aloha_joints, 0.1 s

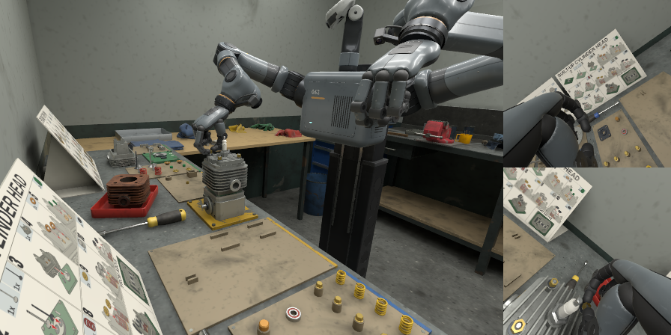R joints 104 64 -103 124 61 -65 97, 571 -84 179, -1 0 -100, 99 -10 -1, 0, tips 16 35 107, 25 55 109, 6 45 64, -14 43 57. L joints 59 111 -44 121 93 -62 36, 540 375 317, 0 0 -100, -100 -1 0, 6, tips 17 -30 108, 25 -62 109, 6 -44 75, -13 -40 66. Torso joints 670. Base. Camera 977 583 379, -62 -73 -29, -77 64 4
[1.032, 1.935, -0.773, 2.113, 1.631, -1.081, 0.629, 0.06, 0.017, -0.030, 0.108, 0.025, -0.062, 0.109, 0.006, -0.044, 0.075, -0.013, -0.040, 0.066, 1.817, 1.122, -1.803, 2.163, 1.063, -1.134, 1.697, 0.00, 0.016, 0.035, 0.107, 0.025, 0.055, 0.109, 0.006, 0.045, 0.064, -0.014, 0.043, 0.057, 0.670, 0.000, 0.000, 0.000]

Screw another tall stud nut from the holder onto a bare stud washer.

[1.034, 1.937, -0.771, 2.116, 1.633, -1.083, 0.630, 0.06, 0.017, -0.031, 0.108, 0.025, -0.062, 0.109, 0.006, -0.043, 0.074, -0.013, -0.040, 0.066, 1.837, 1.040, -1.790, 2.140, 1.116, -1.319, 1.934, 0.00, 0.018, 0.038, 0.106, 0.024, 0.049, 0.106, 0.006, 0.045, 0.064, -0.013, 0.043, 0.057, 0.670, 0.000, 0.000, 0.000]
